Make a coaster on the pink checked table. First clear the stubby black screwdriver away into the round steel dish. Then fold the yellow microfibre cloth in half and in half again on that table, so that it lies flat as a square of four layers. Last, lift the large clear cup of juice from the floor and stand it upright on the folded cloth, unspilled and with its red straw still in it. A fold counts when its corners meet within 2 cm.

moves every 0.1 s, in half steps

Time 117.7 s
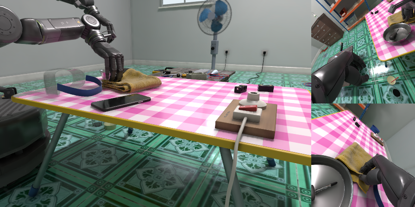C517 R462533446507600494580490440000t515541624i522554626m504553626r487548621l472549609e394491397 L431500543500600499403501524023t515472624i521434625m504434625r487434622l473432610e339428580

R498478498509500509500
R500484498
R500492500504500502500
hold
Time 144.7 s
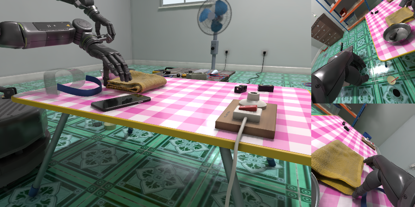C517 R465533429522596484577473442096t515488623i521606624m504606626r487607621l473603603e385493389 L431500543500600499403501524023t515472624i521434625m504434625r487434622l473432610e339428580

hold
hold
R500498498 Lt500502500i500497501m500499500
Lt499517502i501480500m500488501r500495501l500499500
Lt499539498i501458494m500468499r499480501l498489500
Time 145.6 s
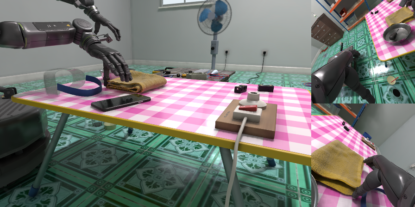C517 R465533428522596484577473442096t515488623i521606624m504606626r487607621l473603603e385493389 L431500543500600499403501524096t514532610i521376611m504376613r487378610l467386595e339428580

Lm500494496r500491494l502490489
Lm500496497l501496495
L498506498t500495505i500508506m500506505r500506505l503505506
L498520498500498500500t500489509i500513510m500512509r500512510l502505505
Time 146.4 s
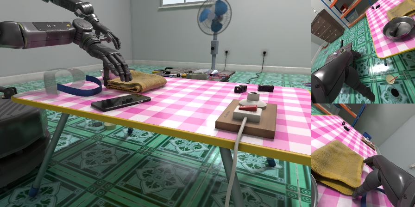C517 R465533428522596484577473442096t515488623i521606624m504606626r487607621l473603603e385493389 L430512542500600500402500518096t515524617i521382617m504382618r487382615l472384593e340433579

L494584495500490500500t500503498i500501501m500501501
L494584497502490500500t500500499
L492584495502488500500t500495502i500502501m500501501
L494584495500488498500t500499500i500500499m500499500
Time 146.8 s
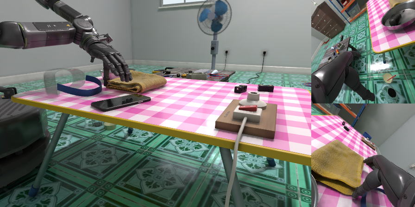C517 R465533428522596484577473442096t515488623i521606624m504606626r487607621l473603603e385493389 L429530542500600500401500511096t515522617i521384618m504383619r487382615l472385594e343443575

L497584494500490500500t500501500i500499499m500499500
L499584494502490500500
L503582492
L503582492
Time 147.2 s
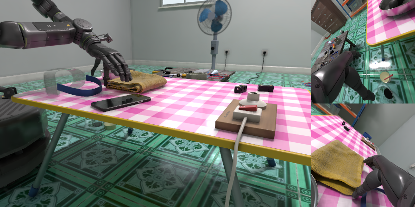C517 R465533428522596484577473442096t515488623i521606624m504606626r487607621l473603603e385493389 L429547541499600500400499504096t515523617i521384617m504382619r487382615l472385594e345455569

L507578493
L507576491
L509564491
L507550493
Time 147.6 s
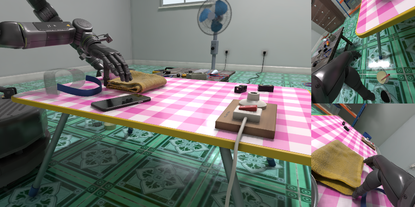C517 R465533428522596484577473442096t515488623i521606624m504606626r487607621l473603603e385493389 L430563539499600500400499504096t515523617i521384617m504382619r487382615l472385594e349465562

L504530496
L500512498
hold
hold
hold
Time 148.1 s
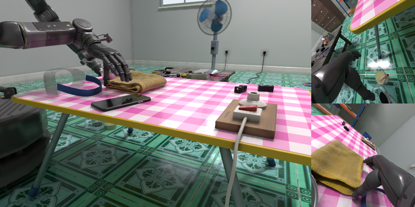C517 R465533428522596484577473442096t515488623i521606624m504606626r487607621l473603603e385493389 L431567539500600500400500504096t515523617i521384617m504382619r487382615l472385594e350468559

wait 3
L500496500
hold
hold
L500498500
hold
hold
L498506498
L498518498500498500500
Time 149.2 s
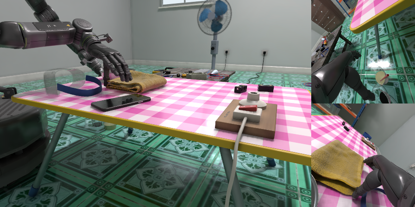C517 R465533428522596484577473442096t515488623i521606624m504606626r487607621l473603603e385493389 L431568539500600500400500504096t515523617i521384617m504382619r487382615l472385594e350468559

L498538498
L498552498498498498500
L498562498
L498566498
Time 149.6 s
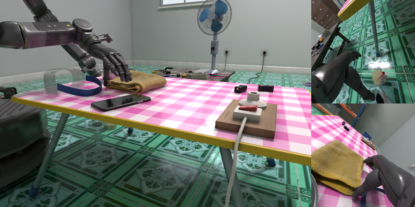C517 R465533428522596484577473442096t515488623i521606624m504606626r487607621l473603603e385493389 L431579538500600499400500503096t515523617i521384617m504382619r487382615l472385594e352474552

L498560498
L498550500
L500538500
L500530500
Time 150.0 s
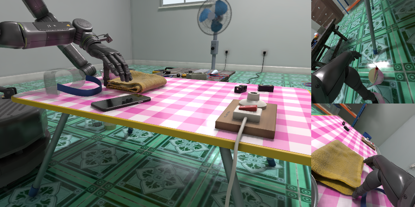C517 R465533428522596484577473442096t515488623i521606624m504606626r487607621l473603603e385493389 L430589538500600499400500503096t515523617i521384617m504382619r487382615l472385594e358479544

L500526500
L500522500
L500514498
hold
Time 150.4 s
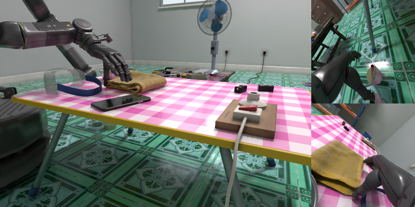C517 R465533428522596484577473442096t515488623i521606624m504606626r487607621l473603603e385493389 L430594538500600499400500503096t515523617i521384617m504382619r487382615l472385594e362482538

hold
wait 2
Lt500497502i500502502m500504503r500503502l500503503
Lt500495503i500503503m500506504r500505503l500505504
Li500505503m500506503r500505503
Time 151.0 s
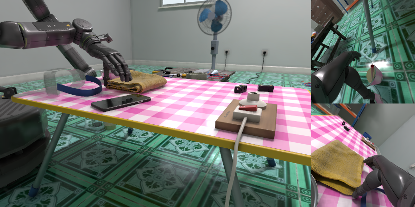C517 R465533428522596484577473442096t515488623i521606624m504606626r487607621l473603603e385493389 L430594538500600500400500503096t515521619i521385619m504386622r488385617l472388597e362482538

Li500507504m500507503r500505503l500504503
Li500507504m500506503r500504503l500504503
Lt500494503i500506503m500505502r500504503l500504503
Li500506503m500505501r500505502l500506504
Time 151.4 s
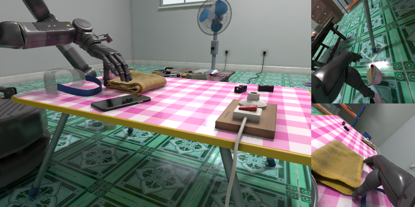C517 R465533428522596484577473442096t515488623i521606624m504606626r487607621l473603603e385493389 L430594538500600500400500503096t515517621i521393624m504393625r488391621l472393601e362482538

Lt500494502i500505501m500505500r500506501l500505503
Lt500494502i500499500m500505500r500506500l500504502
Lt500501500m500505500r500505500l500503502
Lm500505500r500505500l500499500
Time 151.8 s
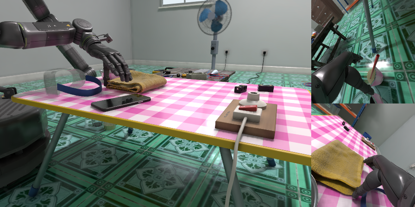C517 R465533428522596484577473442096t515488623i521606624m504606626r487607621l473603603e385493389 L430594538500600500400500503096t515513623i521395625m504400625r488398622l472399604e362482538

L500498500m500505500r500505500
Lm500505500r500505500l500501501
Lm500501500r500505500l500504502
Lt500490503i500505502m500502501r500501500l500504502
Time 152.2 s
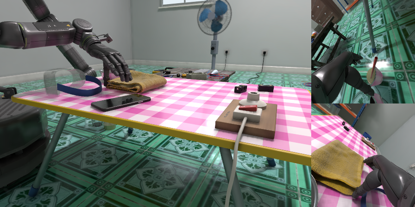C517 R465533428522596484577473442096t515488623i521606624m504606626r487607621l473603603e385493389 L430594539500600500400500503096t515514622i521395624m504404625r488404621l472400605e363482538

Lt500482504i500509502m500503500
Lt500477505i500510503m500506500
Lt500479504m500506500
Li500509502m500506500l500501500
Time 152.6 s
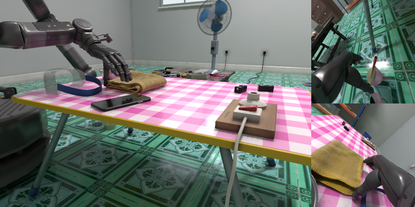C517 R465533428522596484577473442096t515488623i521606624m504606626r487607621l473603603e385493389 L430594539500600500400500503093t515509624i521399626m504405625r488404622l472403606e363482538

Lt501482503m500507500
Lt501484503
hold
R496496504
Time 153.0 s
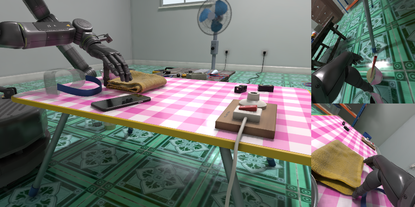C517 R465533428522596484577473442096t515488623i521606624m504606626r487607621l473603603e385493389 L430594539500600500400500503089t515507625i521400626m504405625r488404622l472404606e363482538

R491492511
R486484515
R486474515
R489454509
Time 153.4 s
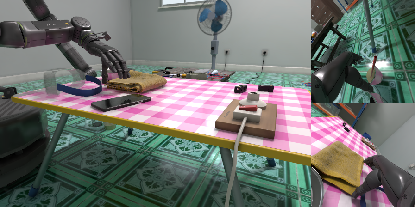C517 R463530431522596484577473442096t515488623i521606624m504606626r487607621l473603603e384493390 L430594539500600500400500503089t515507625i521400626m504405625r488404622l472404606e363482538

R496430504e514498501
R500416484504498500500
R500420458510496499500
R497438431520494500500
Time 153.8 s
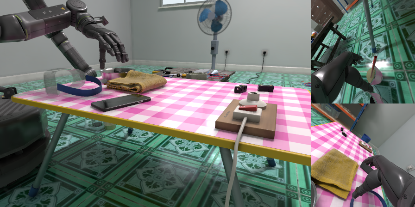C517 R463516428522597487577474442096t515488623i521606624m504606626r487607621l473603603e385493387 L430594539500600500400500503089t515507625i521400626m504405625r488404622l472404606e363482538

R494460415526490499500
R491478407530488497500e455482385 L500494500
R483488404532488497500 L500488500
R476494401532488497500 L498476500t500486503m500508500
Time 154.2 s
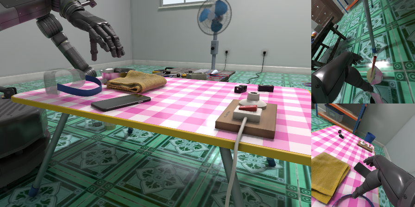C517 R462510414523597505581483444096t515488623i521606624m504606626r487607621l473603603e376490366 L431594538500600500400500503089t515506625i521400626m504404625r488404622l472404606e362481538

R469500404532488497500 L498464500
R469504408532490497500 L498460500
R469504412532490497500e425414388 L500458500
R473502427526490499500 L500462500
